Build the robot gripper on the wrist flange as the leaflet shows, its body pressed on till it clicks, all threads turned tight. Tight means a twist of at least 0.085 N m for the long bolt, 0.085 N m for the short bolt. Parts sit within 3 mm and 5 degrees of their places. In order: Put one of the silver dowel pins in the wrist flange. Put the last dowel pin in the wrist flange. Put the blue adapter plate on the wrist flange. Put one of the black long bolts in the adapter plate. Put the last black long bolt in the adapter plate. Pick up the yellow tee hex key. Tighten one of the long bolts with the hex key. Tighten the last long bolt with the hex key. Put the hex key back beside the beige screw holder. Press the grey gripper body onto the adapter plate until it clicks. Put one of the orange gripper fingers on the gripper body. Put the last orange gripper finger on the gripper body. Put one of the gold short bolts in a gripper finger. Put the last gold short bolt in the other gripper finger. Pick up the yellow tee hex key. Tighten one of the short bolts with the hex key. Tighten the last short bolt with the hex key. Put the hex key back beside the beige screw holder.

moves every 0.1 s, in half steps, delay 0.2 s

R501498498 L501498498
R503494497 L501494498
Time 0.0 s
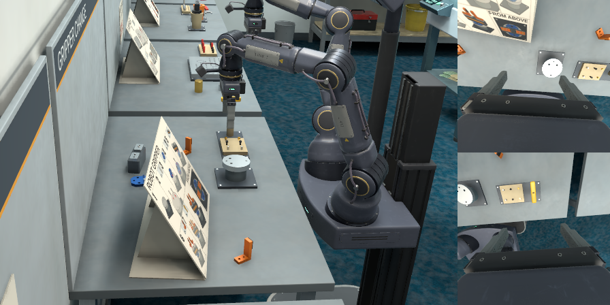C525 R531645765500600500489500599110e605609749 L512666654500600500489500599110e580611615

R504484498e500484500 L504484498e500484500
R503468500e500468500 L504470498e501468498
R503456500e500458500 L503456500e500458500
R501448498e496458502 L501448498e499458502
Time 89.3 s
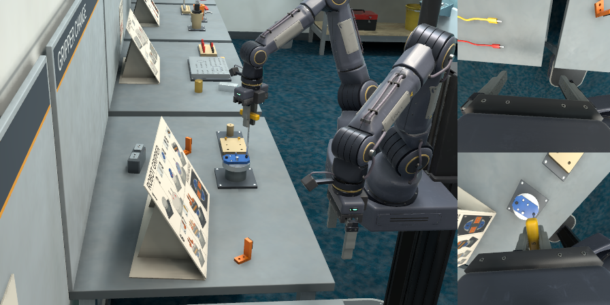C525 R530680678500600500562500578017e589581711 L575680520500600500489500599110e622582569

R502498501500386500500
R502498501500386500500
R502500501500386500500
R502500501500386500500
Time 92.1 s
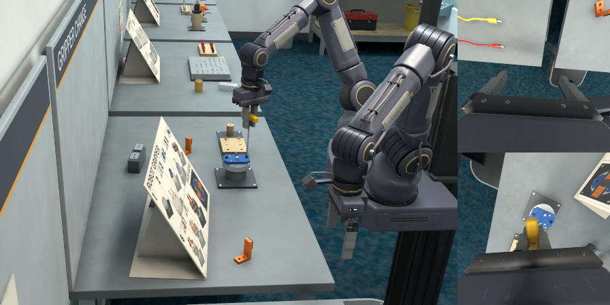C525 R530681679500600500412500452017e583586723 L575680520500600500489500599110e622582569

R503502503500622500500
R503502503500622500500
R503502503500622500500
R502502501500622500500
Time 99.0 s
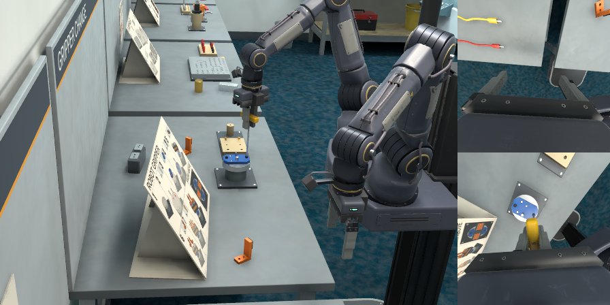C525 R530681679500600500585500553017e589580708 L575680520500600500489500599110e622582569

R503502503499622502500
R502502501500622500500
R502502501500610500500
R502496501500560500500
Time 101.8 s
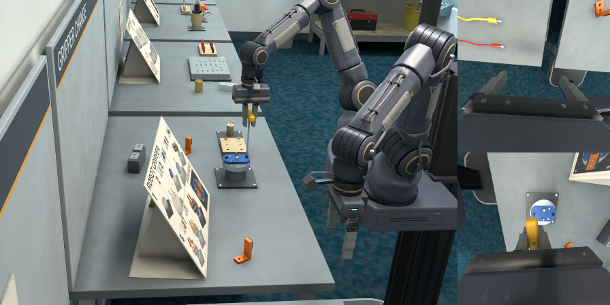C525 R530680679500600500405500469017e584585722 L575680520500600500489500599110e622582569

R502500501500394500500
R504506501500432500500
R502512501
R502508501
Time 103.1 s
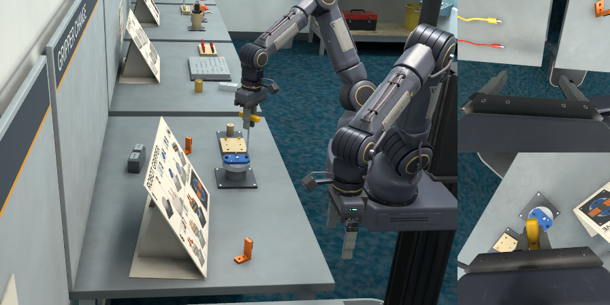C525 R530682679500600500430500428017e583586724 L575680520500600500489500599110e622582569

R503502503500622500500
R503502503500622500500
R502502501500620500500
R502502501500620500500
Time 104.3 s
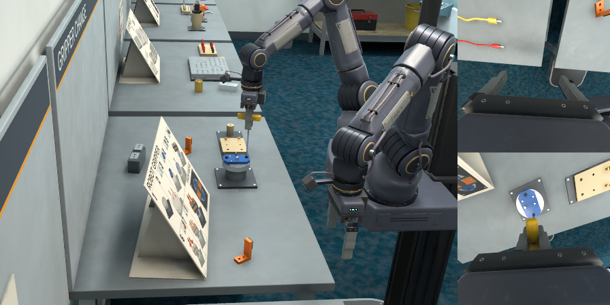C525 R530682679500600500529500596017e587581712 L575680520500600500489500599110e622582569

R503502503499618502500
R502502501500622500500
R502502501500622500500
R502504501500622500500
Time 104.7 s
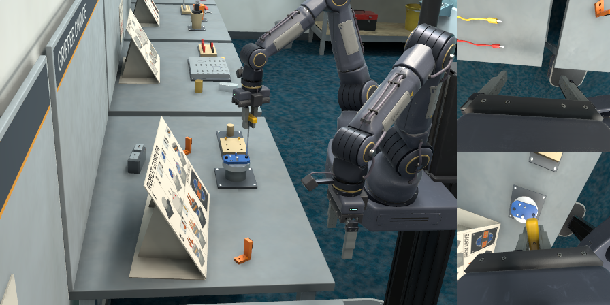C525 R530682679500600500593500538017e589580707 L575680520500600500489500599110e622582569

R503504503499618502500
R503504503499620502500
R502502501500610500500
R502496501500564500500
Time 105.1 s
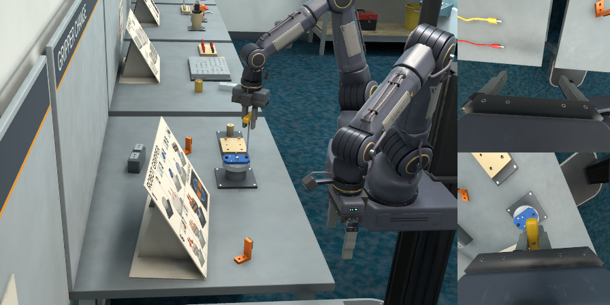C525 R530682679500600500588500452017e591579701 L575680520500600500489500599110e622581569

R502488501500502500500
R503486503500444500500
R503492503500406500500
R502498501500388500500
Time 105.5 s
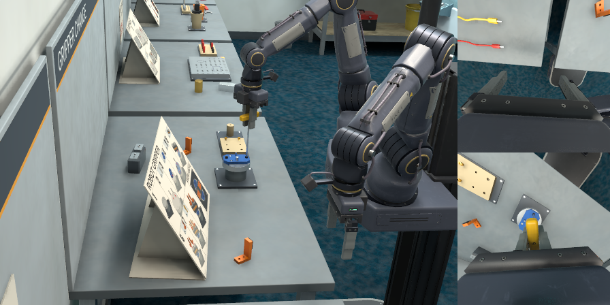C525 R530680678500600500571500429017e592579698 L575680520500600500489500599110e622582569

R502500501500384500500
R502500501500386500500
R503498503500386500500
R503498503500386500500
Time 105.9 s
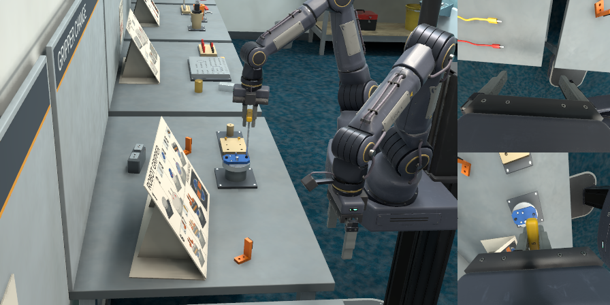C525 R530680679500600500600500504017e591579704 L575680520500600500489500599110e622582569

R502498501500384500500
R502500501500386500500
R502498501500384500500
R502498501500388500500
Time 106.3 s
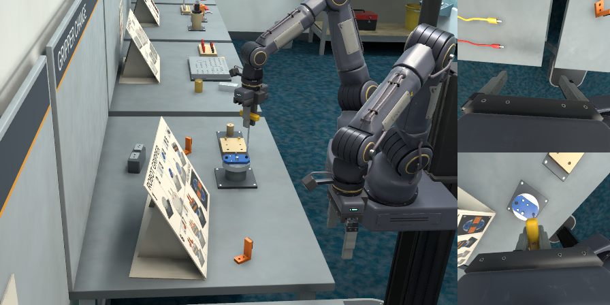C525 R530680678500600500561500579017e589580709 L575680520500600500489500599110e622582569

R502498501500388500500
R502500501500384500500
R503500503500384500500
R503498503500384500500
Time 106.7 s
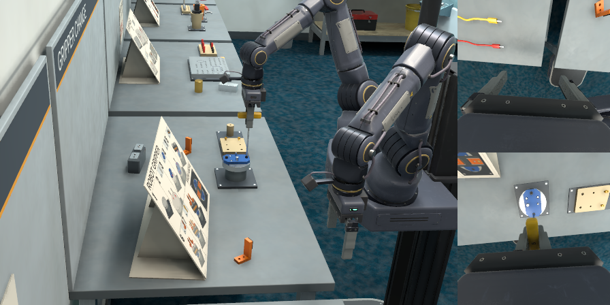C525 R530680678500600500491500600017e588581713 L575680520500600500489500599110e622582569

R502498501500386500500
R502498501500386500500
R502500501502386501500
R502500501502386501500
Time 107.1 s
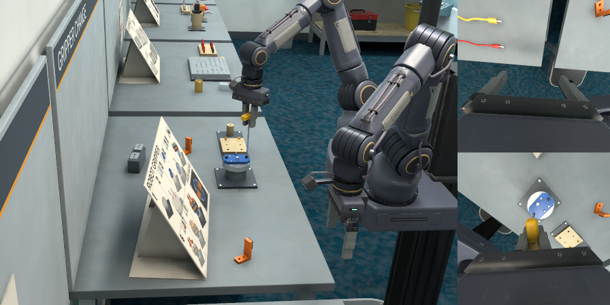C525 R530680678500600500413500548017e586583717 L575680520500600500489500599110e622582569

R503500503500386500500
R502498501500386500500
R502498501500384500500
R502498501500382500500
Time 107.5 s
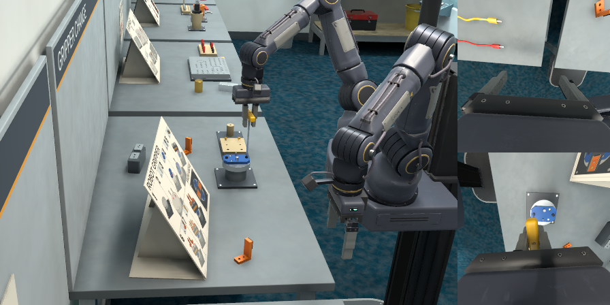C525 R530680679500600500406500466017e584584721 L575680520500600500489500599110e622582569

R502500501500392500500
R502506501500434500500
R503512503
R503508503499496502500
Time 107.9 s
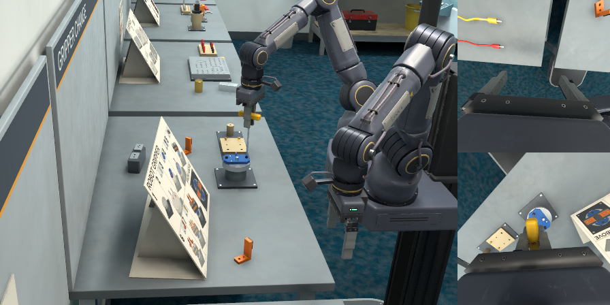C525 R530680678500600500459500409017e583586724 L575680520500600500489500599110e622582569

hold
R502502501
hold
R502502501500508500500
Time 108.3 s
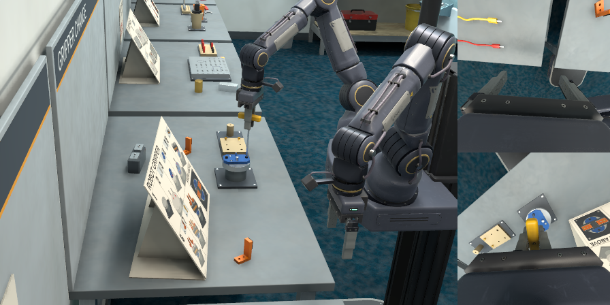C525 R530682679499600500464499407017e582587725 L575680520500600500489500599110e622581569

R502502501500546500500
R502502501500588500500
R502502501500606500500
R502502501500612500500
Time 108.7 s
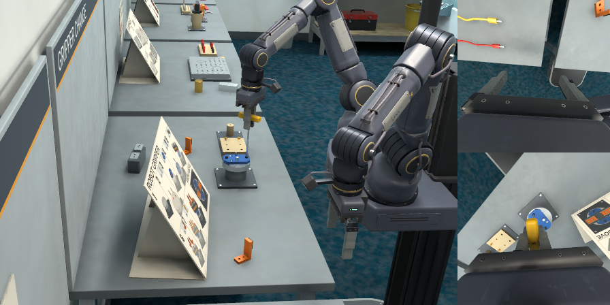C525 R530682679500600500444500417017e582586724 L575680520500600500489500599110e622582569

R502502501500612500500
R503502503500612500500
R503502503500614500500
R503502503500614500500
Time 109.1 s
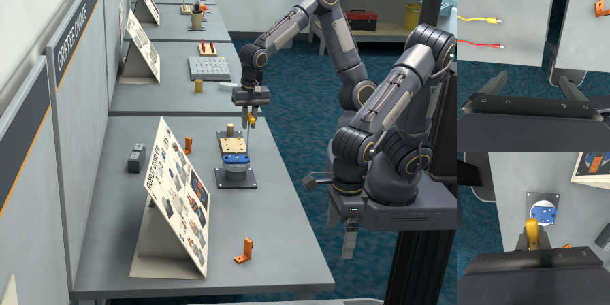C525 R530682678500600500403500475017e584585721 L575680520500600500489500599110e622582569

R502502501500614500500
R502502501500610500500
R502502501500612500500
R503502503500610500500
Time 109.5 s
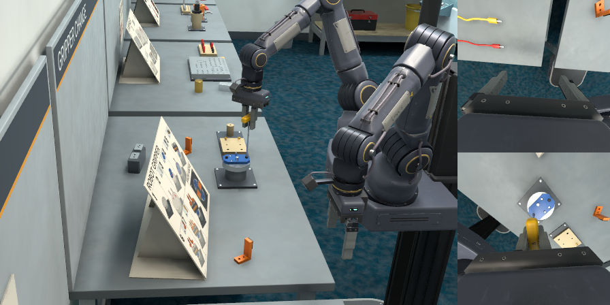C525 R530682679500600500422500563017e585583717 L575680520500600500489500599110e622582569

R503502503499612502500
R503502503499612502500
R502502501500612500500e506494471
R502502501500612500500
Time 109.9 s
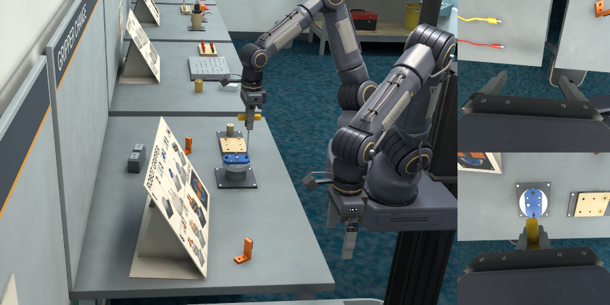C525 R530682679499600500493500600017e587582714 L575680520500600500489500599110e622582569

R502502501500610500500
R502502501500610500500
R502502501500614500500
R503502503499608502500
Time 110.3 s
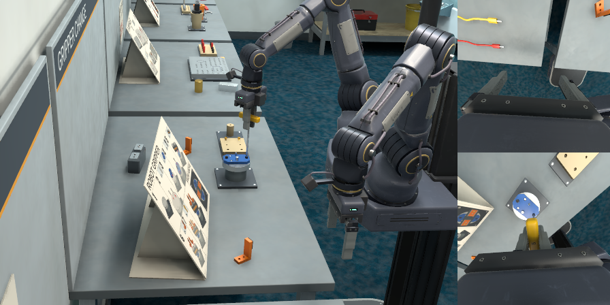C525 R530682678500600500568500573017e589581708 L575680520500600500489500599110e622582569

R503502503499586502500
R502502501500562500500
R502502501500550500500
R502502501500548500500
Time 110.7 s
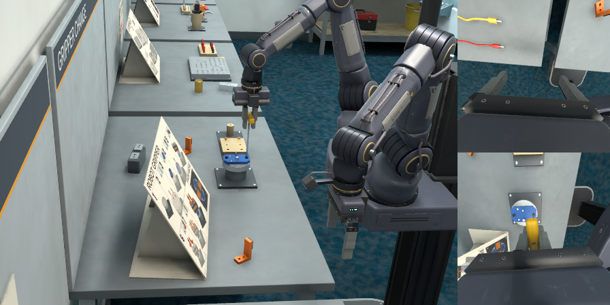C525 R530682679500600500599500513017e590580704 L575680520500600500489500599110e622582569

R503502503500548500500
R503502503500544500500
R503502503500534500500
R502498501500492500500
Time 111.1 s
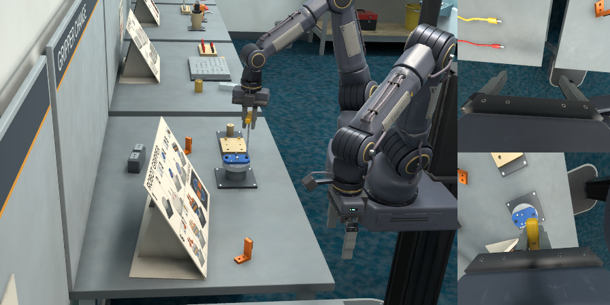C525 R530682678500600500598500479017e591579701 L575680520500600500489500599110e622582569

hold
hold
hold
hold
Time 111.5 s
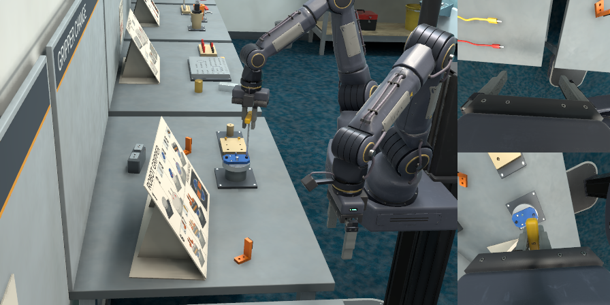C525 R530682679500600500598500479017e591579701 L575680520500600500489500599110e622582569

R502480504
R502462510500496500500
R497460537500476500500
R491472569500456500500
R488490592500444500500
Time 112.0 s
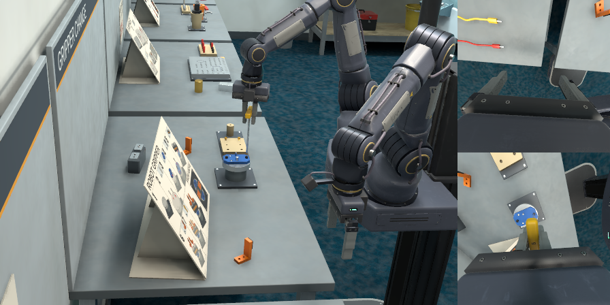C525 R529677680500600500599500483017e593579703 L575680520500600500489500599110e622582569

R488504603500438500500
R487510605500436500500
R487510605502434501500
R486510606502432501500
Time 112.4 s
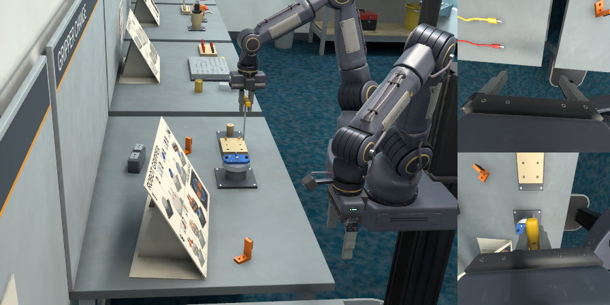C525 R527675700500600500597500525017e594579713 L575680520500600500489500599110e622582569

R487510605500434500500
R487510607500432500500
R487510605502432501500
R487510602502434501500
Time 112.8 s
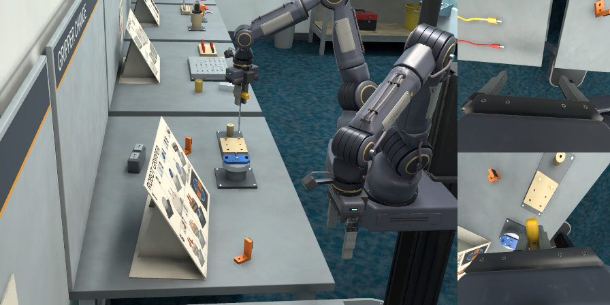C525 R523678723500600499573500569017e592581720 L575680520500600500489500599110e622582569

R487510602503434500500
R488508603502434501500
R488510603500434500500
R489520593500440500500
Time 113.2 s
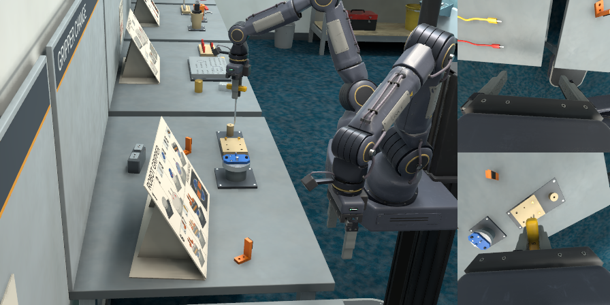C525 R520680742500600500537500593017e587585726 L575680520500600500489500599110e622582569

R491530576502450501500
R494532547502468501500
R499528517
R502518501
